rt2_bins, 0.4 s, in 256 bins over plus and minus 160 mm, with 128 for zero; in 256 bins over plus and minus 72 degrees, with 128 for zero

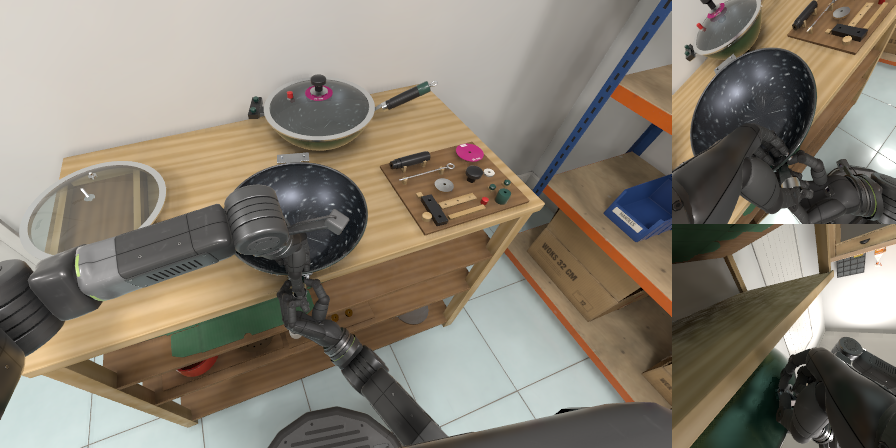R 388 4 59, 79 -1 61, 3 100 -1, 0, tips 14 37 106, 22 54 109, 6 44 76, -10 41 68, -21 40 61. L 367 -1 83, -35 -6 -93, -93 16 34, 49, tips 15 -17 124, 21 -78 125, 4 -83 125, -12 -76 122, -28 -90 109. Base. Head -10 52. Camera 65 -12 630, 60 -11 -79, -17 -98 0

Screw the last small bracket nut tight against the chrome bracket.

0 128 128 128 128 128 128 255 130 128 127 127 128 128 128 128 128 128 128 128 128 128 128 128 128 128 128 128 128 165 128 128 128 128 128 128 128 128 128 128 128 127 128 128 128 128 128 128 128 128
